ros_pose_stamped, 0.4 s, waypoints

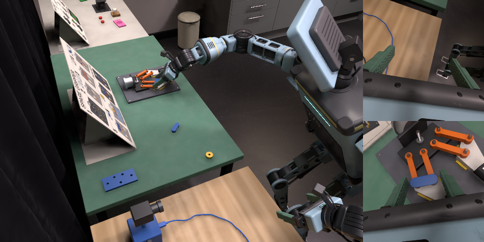R 683 -534 53, 67 -26 -70, -36 -93 0, 64. L 414 307 160, 18 -68 -71, -97 -26 0, 110. Base. Camera 861 646 938, -18 -69 -70, -97 24 1
right_pose: {position: {x: 0.6828, y: -0.5337, z: 0.0527}, orientation: {x: 0.907, y: -0.170, z: 0.380, w: 0.069}}
right_gripper: {position: 0.0641}
left_pose: {position: {x: 0.4140, y: 0.3071, z: 0.1601}, orientation: {x: 0.734, y: -0.562, z: 0.301, w: 0.233}}
left_gripper: {position: 0.1100}
base: {forward: 0.0000, left: 0.0000, turn_left: 0.000}

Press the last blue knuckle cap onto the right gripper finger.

right_pose: {position: {x: 0.6773, y: -0.5167, z: 0.0827}, orientation: {x: 0.913, y: -0.137, z: 0.381, w: 0.060}}
left_pose: {position: {x: 0.4142, y: 0.3073, z: 0.1602}, orientation: {x: 0.734, y: -0.562, z: 0.301, w: 0.233}}
base: {forward: 0.0001, left: -0.0001, turn_left: 0.000}
